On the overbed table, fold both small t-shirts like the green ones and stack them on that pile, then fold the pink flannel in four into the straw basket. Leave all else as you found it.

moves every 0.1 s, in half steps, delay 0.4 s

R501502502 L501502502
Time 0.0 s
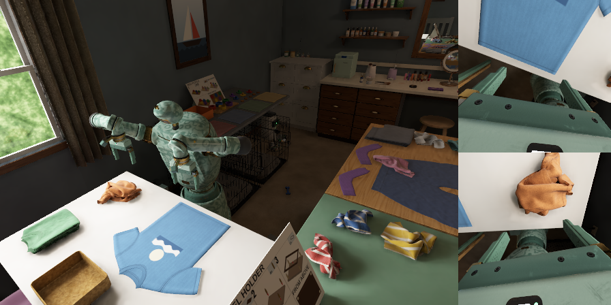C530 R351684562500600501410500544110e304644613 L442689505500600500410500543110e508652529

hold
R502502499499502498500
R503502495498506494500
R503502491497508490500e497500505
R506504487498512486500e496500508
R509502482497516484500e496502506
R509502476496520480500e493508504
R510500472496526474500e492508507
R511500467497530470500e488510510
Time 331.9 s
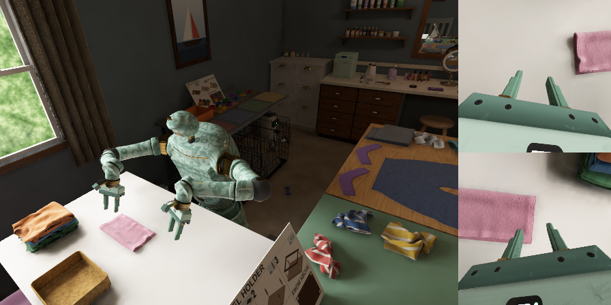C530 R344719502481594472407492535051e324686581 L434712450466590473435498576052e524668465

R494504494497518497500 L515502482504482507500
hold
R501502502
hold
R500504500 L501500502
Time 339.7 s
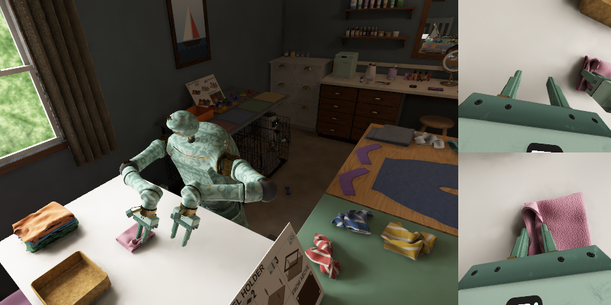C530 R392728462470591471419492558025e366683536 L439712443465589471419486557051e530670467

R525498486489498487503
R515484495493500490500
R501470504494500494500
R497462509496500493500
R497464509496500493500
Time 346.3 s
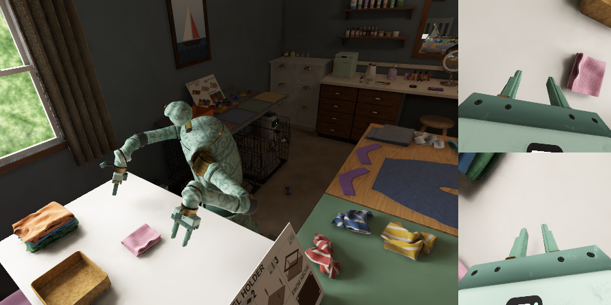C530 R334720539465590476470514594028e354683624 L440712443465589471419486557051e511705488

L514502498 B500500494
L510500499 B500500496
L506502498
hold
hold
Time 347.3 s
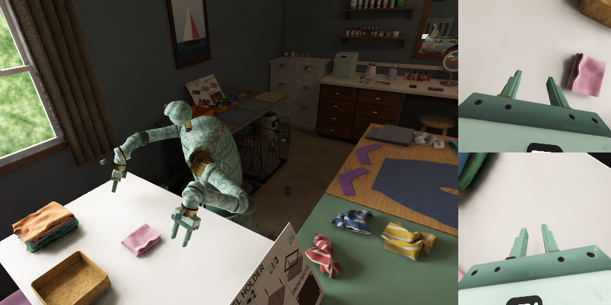C530 R332720545464590477474514596028e354683629 L440712442465589472419486557051e509706489

L438506524e474486473
L439506526496500501504e474480473
L435512527494500502500e470480472
L431520526495500504500e468482472
L427524528497500503500e461478469
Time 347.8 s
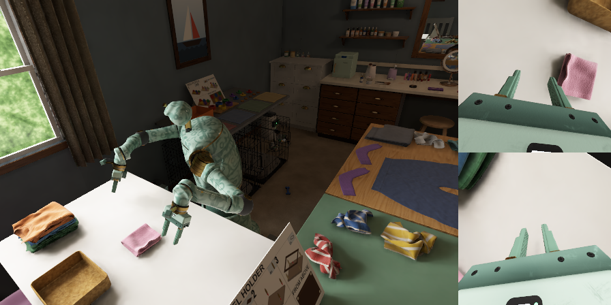C530 R332720545464590477474514596028e354683629 L426713448464588468419488557056e504703484

L433524528497500503500e459476471
L457516518e473484481
Le487496494
hold
hold
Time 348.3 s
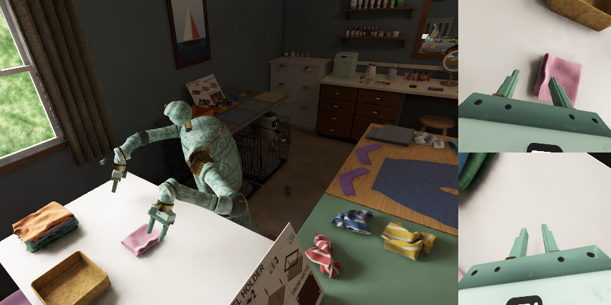C530 R332720545464591477474514596028e354683629 L406718455463585464419488557060e495697476

L497516499
L492530496499500498497
L490538495
L490536495497500499500
L495532497
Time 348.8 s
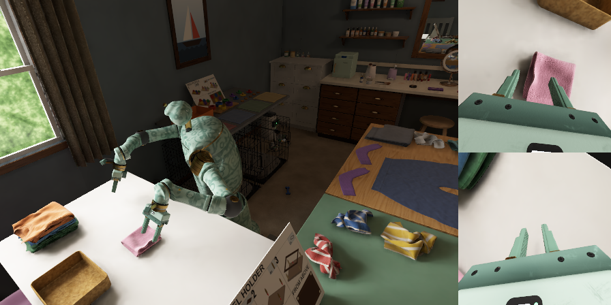C530 R332720545464590477474514596028e354683629 L404718456462585464419488557060e493697475

L498528501
L501528502
L500526500500500500493e505508503
L499518503e498508501
L497510503
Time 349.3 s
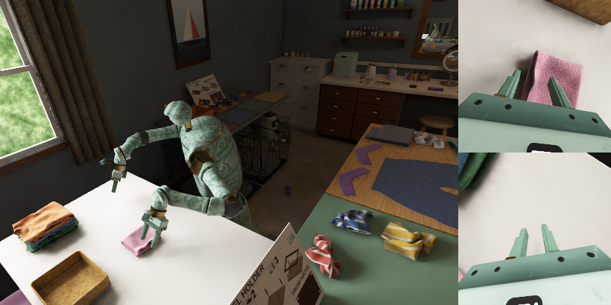C530 R332720545464590477474514596028e354683629 L402727455463585463419490557057e493697475

L497510503502500499493
L495510504
L495510504502500499493
L495510504
L495510504502500499493
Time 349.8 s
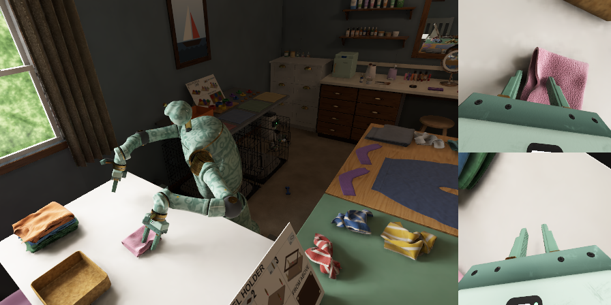C530 R332719545464590477474514596028e354683629 L401730456462585463419489557044e493698475

L494512506
L495512504500500500493
L493512504
L495512504501500497493
L493514504
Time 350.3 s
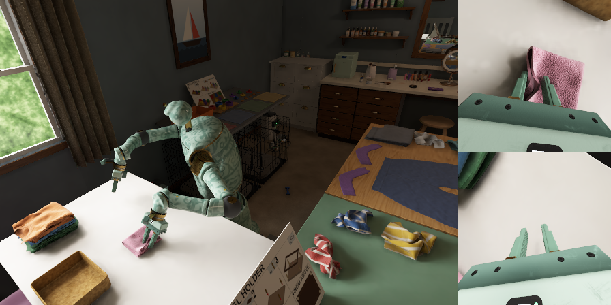C530 R332719545464590477474514596028e354683629 L400730457461585464419487557029e492697475

L495514504502500499493
L494514506
L496516506504500499495
L494516506
hold
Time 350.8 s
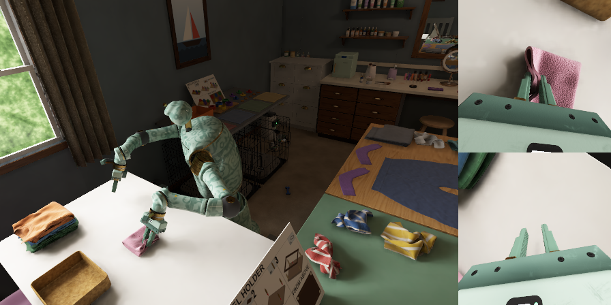C530 R332719545464590477474514596028e354683629 L399730458461584463419487557013e491697474

L497514503
L498514501501502497496
L498510501
L496494501503500503500
L492474502504500507500
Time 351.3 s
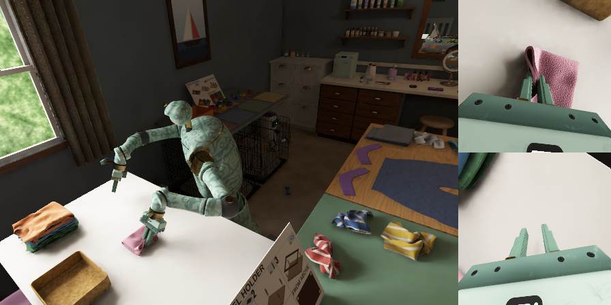C530 R332719545464590477474514596028e354683629 L398730458460584464419486557011e491696474

L490458503504500507497
L492456502504500507497e492502496
L496472501502500506497e493504498
L500490500
hold
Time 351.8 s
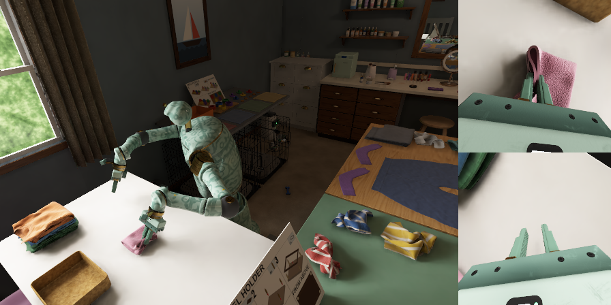C530 R332720545464590477474514596028e354683629 L396726459457584466420482557009e490695473

hold
L490480501501498502500
L480460498501498504500
L476450497502500506500
L477450499502500506500
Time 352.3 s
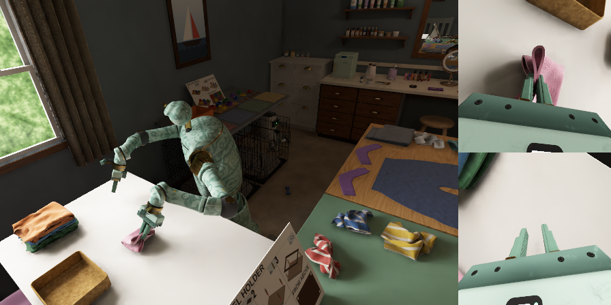C530 R332719545464590477474514596028e354683629 L396721459455583467420480557008e490696473

L477448499502500506500
L473450496502500506500
L467454481
L461456469499502504500
L456458462500502506500
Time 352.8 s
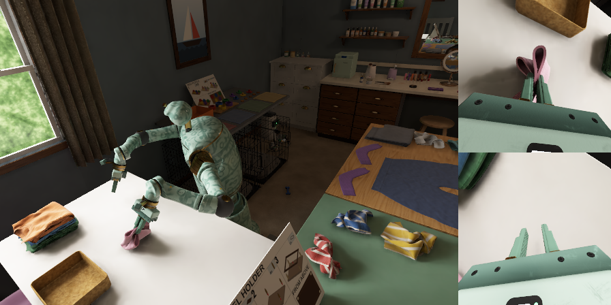C530 R332719545464590477474514596028e354683629 L390710458452582467421476556008e483690470

L456458462498502507500
L456458462498502507500
L456460460
L459474457499502504500
L459490452497502505500
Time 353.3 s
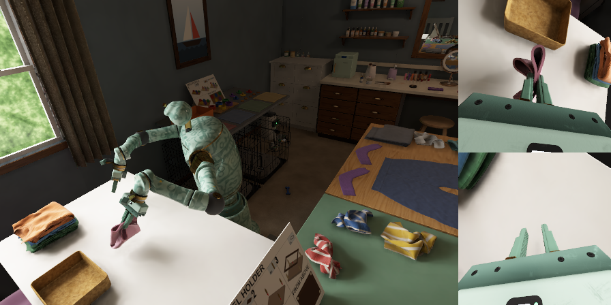C530 R332720545464590477474514596028e354683629 L379696451448580469423472557008e473683467

L459498450
L459498450e465478501
L459498452497502505500e463478501
L461498451e464480505
L461500450e457482503
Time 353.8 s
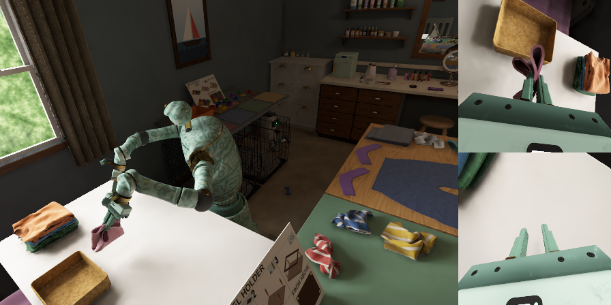C530 R332720545464590477474514596028e354683629 L367690439446578469424470558008e462678466

L459498450497502503500e453482505
L461502450497502505500e452482507
L463510449e452488507
L463514449
L461516450496500501500
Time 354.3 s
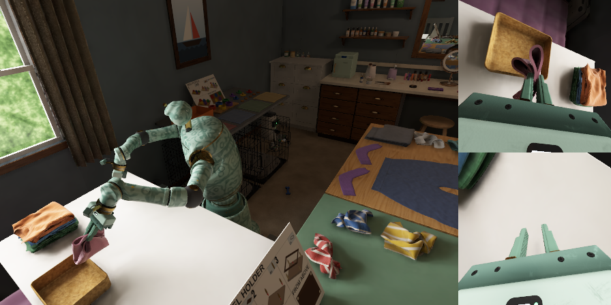C530 R332720545464591477474514596028e354683629 L356690426444577469426470560008e451672466

L463514449497502503500
L466512452
L478508469
hold
hold
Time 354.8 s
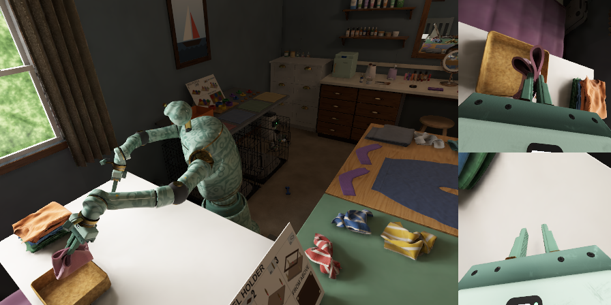C530 R332720545464590477474514596028e354683629 L346692413443576469427469561008e434670470

L504502499498500501500
hold
hold
hold
hold
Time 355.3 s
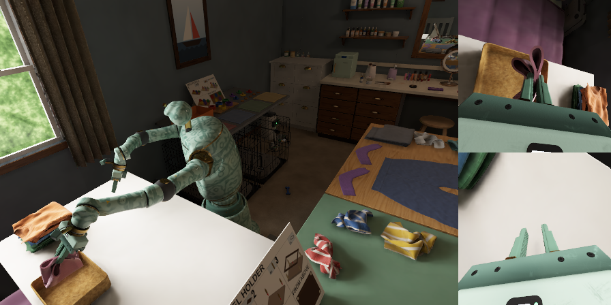C530 R332719545464590477474514596028e354683629 L343693408442575469427469561008e426670473

hold
hold
hold
hold
hold
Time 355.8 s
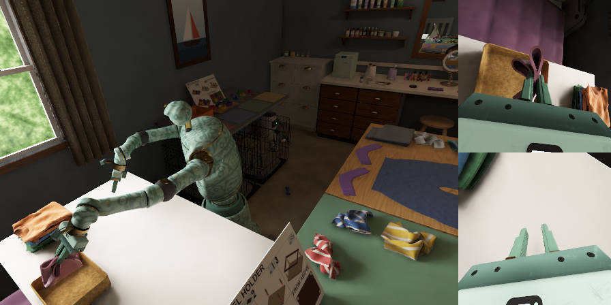C530 R332720545464590477474514596028e354683629 L342694408442575469427469561008e426670473

hold
hold
hold
hold
hold
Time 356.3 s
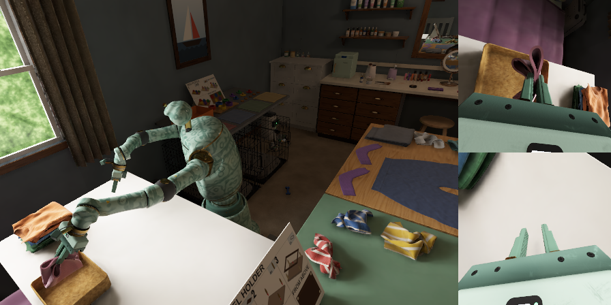C530 R332720545464590477474514596028e354683629 L342694408442575469427469561008e426670473

hold
hold
hold
hold
L496512506501500502500
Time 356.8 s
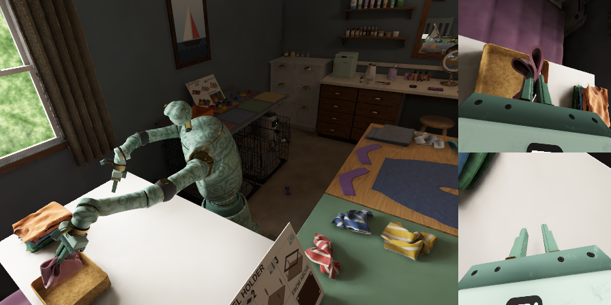C530 R332720545464590477474514596028e354683629 L342694408442575469427469561008e426670473

L488524510501500504500
L485532511
L485530513503502503500
L485530513
L487530511501500504500
